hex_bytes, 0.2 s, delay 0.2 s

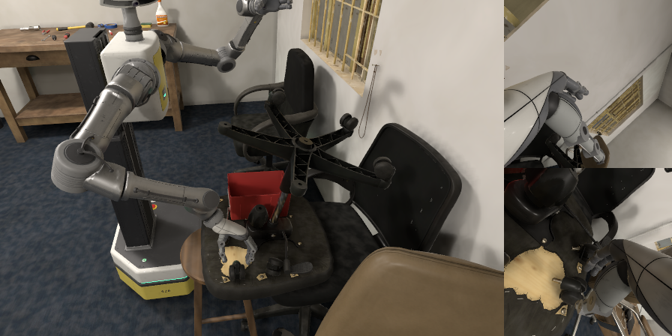R -55 832 675, 1 94 -34, 100 1 7, 57, tips 13 14 134, 25 88 136, 6 88 136, -12 88 132. L 76 196 1356, 0 -2 -100, -98 21 0, 104, tips 9 10 133, 25 -112 135, 7 -113 135, -11 -113 131. Camera 1545, 0 58 82, 100 0 0

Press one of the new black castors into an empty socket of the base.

7FF7F98DA80D8017F97808087F07FF8008008008008008008008008008008007FF800800800000800800800800800800800800800800800800
